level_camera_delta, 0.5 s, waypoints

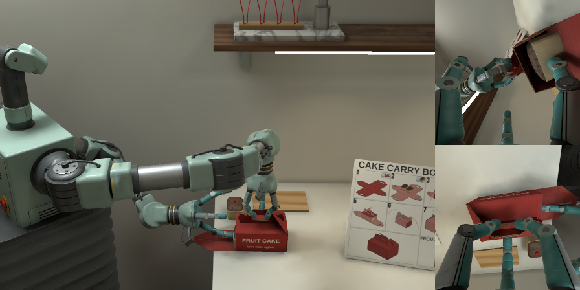R 130 986 1376, 0 100 0, -77 0 64, 28, tips 0 -22 147, 19 11 147, -19 11 146. L 27 998 1383, 98 -12 -14, 12 99 -2, 142, tips 0 82 146, 71 -41 147, -71 -41 146. Base. Camera 1102, 0 48 88, 100 0 0

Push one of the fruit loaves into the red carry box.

R500499500500499501501t500500500i500500500m500500500 L512500499500500500499t500500500i500500500m500500500 B500500500
